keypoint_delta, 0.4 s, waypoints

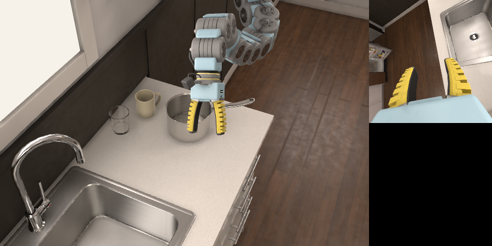R 62 830 825, -2 77 -64, -89 27 36, 64. Base. Camera 2132, 0 69 72, 100 0 0

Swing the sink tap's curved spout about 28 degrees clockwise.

R500499498496502503504499501 B511500478
